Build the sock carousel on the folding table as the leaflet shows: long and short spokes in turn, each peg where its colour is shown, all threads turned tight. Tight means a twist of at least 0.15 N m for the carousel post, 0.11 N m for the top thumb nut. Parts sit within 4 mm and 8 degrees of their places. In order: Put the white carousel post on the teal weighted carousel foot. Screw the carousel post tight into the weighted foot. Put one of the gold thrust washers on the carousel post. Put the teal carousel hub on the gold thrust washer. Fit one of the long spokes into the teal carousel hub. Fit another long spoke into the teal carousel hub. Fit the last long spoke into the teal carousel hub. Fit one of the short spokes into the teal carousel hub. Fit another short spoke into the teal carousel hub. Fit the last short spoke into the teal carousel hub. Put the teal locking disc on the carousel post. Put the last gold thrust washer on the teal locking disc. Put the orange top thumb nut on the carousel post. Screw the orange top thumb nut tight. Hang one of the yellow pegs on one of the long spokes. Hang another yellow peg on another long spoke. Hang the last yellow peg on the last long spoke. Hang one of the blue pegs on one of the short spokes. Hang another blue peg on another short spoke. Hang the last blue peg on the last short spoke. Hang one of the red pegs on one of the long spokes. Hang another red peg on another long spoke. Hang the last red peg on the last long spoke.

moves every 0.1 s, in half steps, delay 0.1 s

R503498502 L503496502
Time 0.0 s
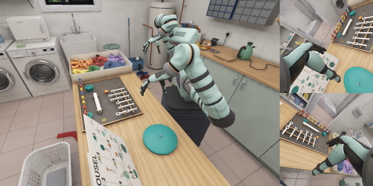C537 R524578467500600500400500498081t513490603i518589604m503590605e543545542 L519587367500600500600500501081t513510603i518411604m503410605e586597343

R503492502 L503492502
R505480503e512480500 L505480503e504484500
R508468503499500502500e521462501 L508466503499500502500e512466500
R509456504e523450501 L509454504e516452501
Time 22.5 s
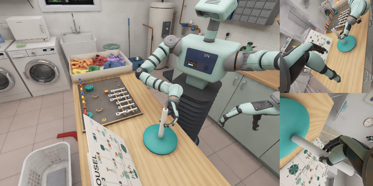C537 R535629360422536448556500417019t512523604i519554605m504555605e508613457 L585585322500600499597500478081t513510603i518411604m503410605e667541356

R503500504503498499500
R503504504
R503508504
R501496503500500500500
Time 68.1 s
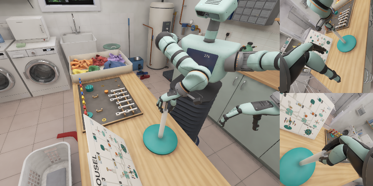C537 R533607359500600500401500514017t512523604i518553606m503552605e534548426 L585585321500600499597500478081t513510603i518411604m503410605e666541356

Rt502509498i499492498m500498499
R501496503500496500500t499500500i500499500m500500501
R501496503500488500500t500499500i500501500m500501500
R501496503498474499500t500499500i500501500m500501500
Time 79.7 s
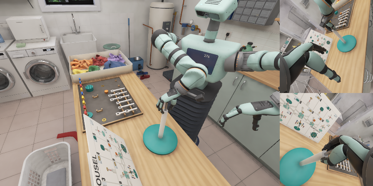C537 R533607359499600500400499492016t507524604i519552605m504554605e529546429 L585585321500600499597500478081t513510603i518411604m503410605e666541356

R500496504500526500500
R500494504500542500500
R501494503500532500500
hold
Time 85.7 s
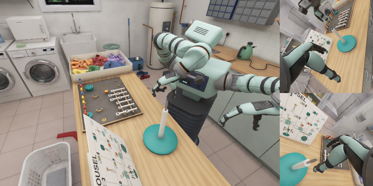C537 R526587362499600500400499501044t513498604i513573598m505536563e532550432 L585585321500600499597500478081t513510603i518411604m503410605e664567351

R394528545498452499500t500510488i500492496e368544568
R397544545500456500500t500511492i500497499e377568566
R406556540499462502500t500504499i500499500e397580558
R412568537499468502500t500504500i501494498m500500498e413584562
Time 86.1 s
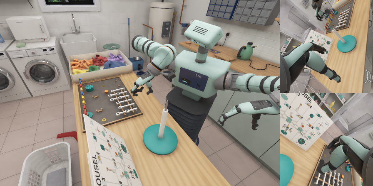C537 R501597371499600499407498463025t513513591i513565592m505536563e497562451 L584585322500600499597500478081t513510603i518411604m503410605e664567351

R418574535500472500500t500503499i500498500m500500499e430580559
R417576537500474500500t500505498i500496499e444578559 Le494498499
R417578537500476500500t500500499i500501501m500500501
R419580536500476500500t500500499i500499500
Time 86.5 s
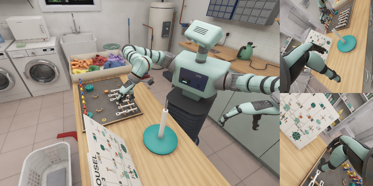C537 R482615378499600499417498444020t513516590i514561591m505536562e484579465 L585585322500600499597500478081t513510603i518411604m503410605e664567351

R418578535500474500500i500502501
R418578535500474500500t500501500
R419578536499474502500
R422580535497474501500
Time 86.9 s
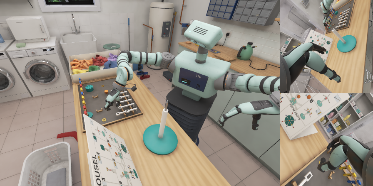C537 R464633385499600499430498429021t513516590i514563592m505536562e479593477 L584585322500600499597500478081t513510603i518411604m503410605e664567351

R428584531497478501500
R440586526499482502500
R462576517500488500500 L502498501
R483560507500494500500
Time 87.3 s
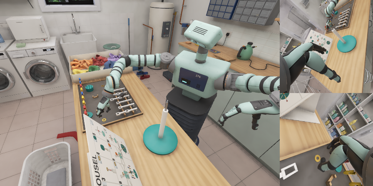C537 R451649390499600498440498420021t513516590i514563592m505536562e478601483 L584585322500600499597500478081t513510603i518411604m503410605e664567351

R496534503
R502510501
hold
hold
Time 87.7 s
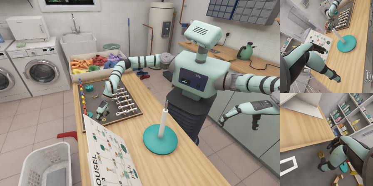C537 R450656390499600498441498419021t513516590i514563592m505536562e478605483 L584585322500600499597500478081t513510603i518411604m503410605e664567351

hold
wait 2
R502496496
hold
R502498501
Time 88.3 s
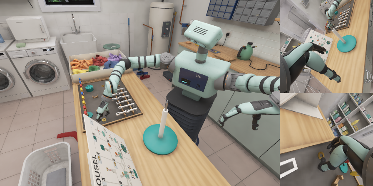C537 R450656389499600498441498419021t513516590i514563592m505536562e478606482 L584585322500600499597500478081t513510603i518411604m503410605e664567351

hold
hold
R501508503
R503518504
R503518504500498500500
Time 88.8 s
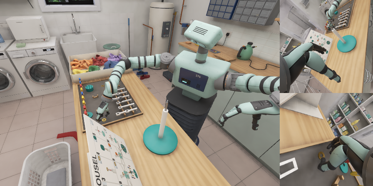C537 R450657389499600498441498419021t513516590i514563592m505536562e478606482 L584585322500600499597500478081t513510603i518411604m503410605e664567351

R501512503
R501506503
R501502503
hold
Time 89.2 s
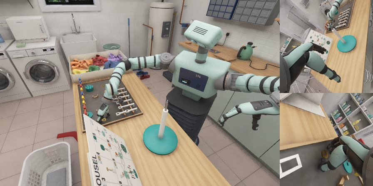C537 R450661389499600498442498419021t513516590i514563592m505536562e478608482 L584585322500600499597500478081t513510603i518411604m503410605e664567351

hold
hold
Rt501505500i500495500
hold
Ri500495500
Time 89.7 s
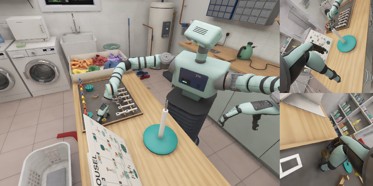C537 R450661390499600498442498419016t514519590i514560591m505536562e478608482 L585585322500600499597500478081t513510603i518411604m503410605e664567351

Ri501495500
Ri500495500
Rt500501500i500495500
Rt500503500i500495500
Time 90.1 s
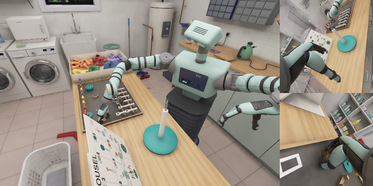C537 R450661390499600498442498419011t514521590i515554591m505536562e478608482 L585585322500600499597500478081t513510603i518411604m503410605e664567351

Ri501496500
Rt500501500i500499500
Rt501503498i501497498m500500498
hold
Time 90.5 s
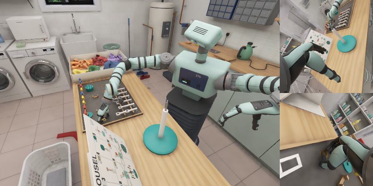C537 R450661390499600498442498419010t514522591i515554592m505536562e478608482 L585585322500600499597500478081t513510603i518411604m503410605e664567351

Rt501504498i501495498m500500497
Rt500504499i501494498m500500497
hold
Rt500505498i501492497m500500497
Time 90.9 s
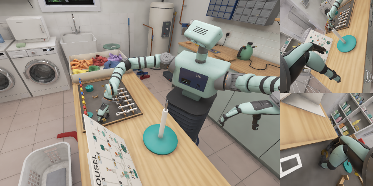C537 R450661390499600498442498419010t515523591i515554592m505536558e478608482 L585585322500600499597500478081t513510603i518411604m503410605e664567351

hold
Rt500507497i501491496m500500498
hold
Rt500508497i501490496m500500498
hold
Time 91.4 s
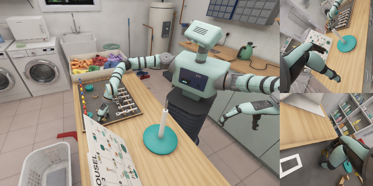C537 R450661390499600498442498419010t514523591i515554592m505536556e478608482 L585585322500600499597500478081t513510603i518411604m503410605e664567351

R501496503
R501492503m500501498
R501490503
R502488501
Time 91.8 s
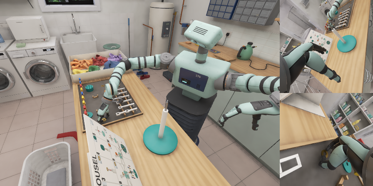C537 R450660390499600498442498419010t514523591i515554592m505537553e478607482 L584585322500600499597500478081t513510603i518411604m503410605e664567351

R502488501
R501490503
R501490503
hold
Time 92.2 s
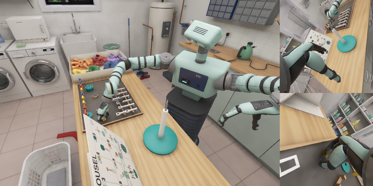C537 R450658390499600498442498419010t514523591i515554592m505537553e478607482 L584585322500600499597500478081t513510603i518411604m503410605e664567351

hold
hold
R502480501
R504458502i501492496
R504434502t500507496
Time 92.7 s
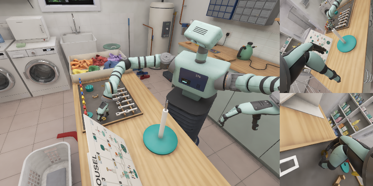C537 R449657390499600498442498419010t514523591i515554592m505537553e478606483 L584585322500600499597500478081t513510603i518411604m503410605e664567351

R505414503
R517400497t500507497e502452496
R535396488e504448488
R555404480t500506497
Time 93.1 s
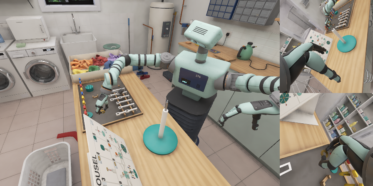C537 R451639389499600498442498419010t514523591i515554592m505537553e478598483 L584585322500600499597500478081t513510603i518411604m503410605e664567351

R571414475
R579420472500500500500
R580422471
R582424470
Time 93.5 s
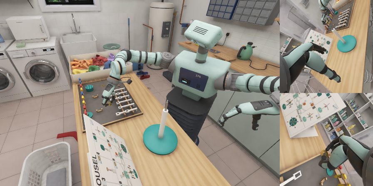C537 R468618383498600498442497419010t514523591i515554592m505537553e480586476 L584585322500600499597500478081t513510603i518411604m503410605e664567351

R582426470
R581426472
R581424472
R584426471
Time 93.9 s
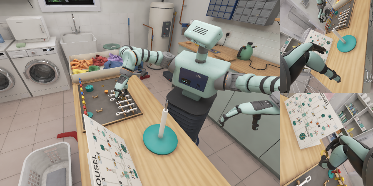C537 R486602377498600498442497419010t514523591i515554592m505537553e484575467 L584585322500600499597500478081t513510603i518411604m503410605e664567351

R585430469
R590438467
R596450465498500499500
R598466464
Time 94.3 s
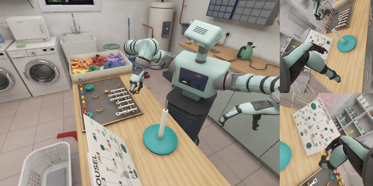C537 R503589371498600498442498419010t514523591i515554592m505537553e491567458 L585585321500600499597500478081t513510603i518411604m503410605e664567351

R601482464
R598494464
R588504468
R559520480
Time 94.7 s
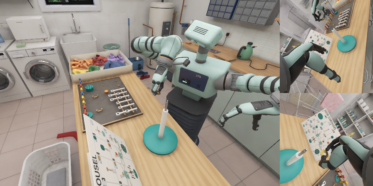C537 R525585362499600498441498419010t514523591i515554592m505537553e503560446 L585585321500600499597500478081t513510603i518411604m503410605e664567351

R530530493
R509520500
R501506503
hold
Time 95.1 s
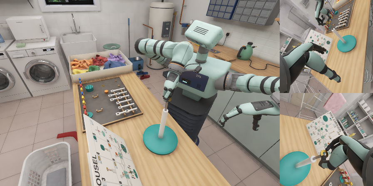C537 R534590359499600498441497419010t514523591i515554592m505537553e507560441 L584585321500600499597500478081t513510603i518411604m503410605e664567351

hold
hold
hold
R497496505
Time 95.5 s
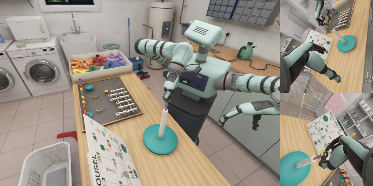C537 R534590359499600498441497419010t514523591i515554592m505537553e507560441 L585585321500600499597500478081t513510603i518411604m503410605e664567351

hold
R499498506
hold
hold
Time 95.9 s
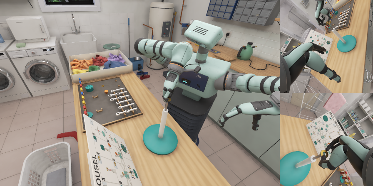C537 R534590359499600498441497419010t514523591i515554592m505537553e507560441 L585585321500600499597500478081t513510603i518411604m503410605e664567351

hold
R496494503493500492500
R495494502490500484500
R496500504493500487500i501493497
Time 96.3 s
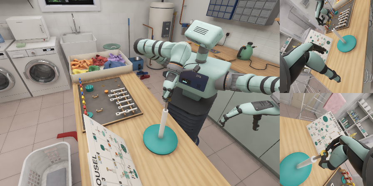C537 R533590359505600494441498419010t514523591i515554592m505537553e504562443 L585585321500600499597500478081t513510603i518411604m503410605e664567351

R500506504
R501506503
R501510503
R501514503
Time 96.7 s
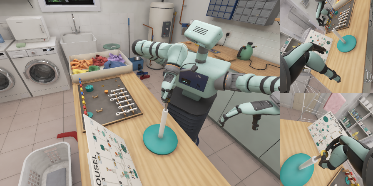C537 R533592359507600493441498419010t514523591i515554592m505537553e503563443 L585585321500600499597500478081t513510603i518411604m503410605e664567351

R500516504
R500522504
R498526504
R498530504
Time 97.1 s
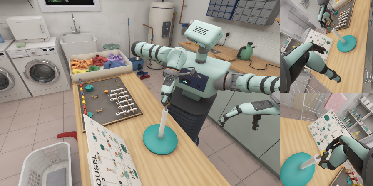C537 R533598359507600493441498419010t514523591i515554592m505537553e502565443 L585585321500600499597500478081t513510603i518411604m503410605e664567351

R501532503
R501528503
R500522504
R500516504
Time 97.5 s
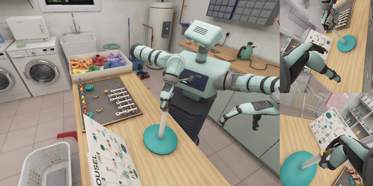C537 R533605359507600493441498419010t514523591i515554592m505537553e500569442 L585585321500600499597500478081t513510603i518411604m503410605e664567351

R500508504
hold
R499498502
hold
hold
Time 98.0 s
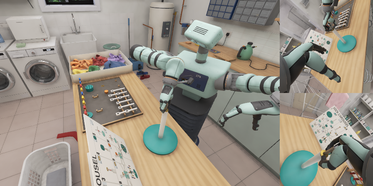C537 R533606359507599493441498419010t514523591i515554592m505537553e500569442 L585585321500600499597500478081t513510603i518411604m503410605e664567351

Rt499505498i501494498
Rt500502499i501498499
Rt500499500i500501500
Rt500498500
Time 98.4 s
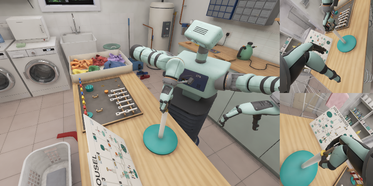C537 R533606359507599493441498419010t514523591i515554592m505537553e500569442 L585585321500600499597500478081t513510603i518411604m503410605e664567351

Rt500497500i499503500
Rt500497500i499503500
Rt499494500i499507499m500500501
Rt499494500i499508499m500499505
